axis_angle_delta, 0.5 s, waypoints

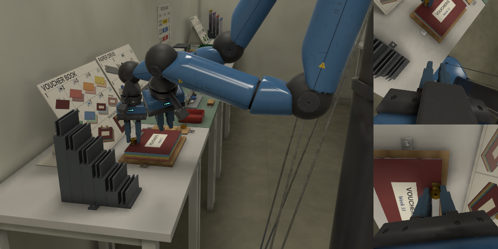R 560 -256 57, 0 0 -100, 100 -1 0, 22. L 445 -18 194, 0 -53 -85, -94 -28 18, 16. Base. Camera 415 933 533, -3 -94 -34, -100 3 0

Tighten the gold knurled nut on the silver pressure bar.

right position: 0.0 0.0 0.0; rotation: 0.00 0.00 -1.00 55.3; gripper: 1.3
left position: 0.0 0.0 0.0
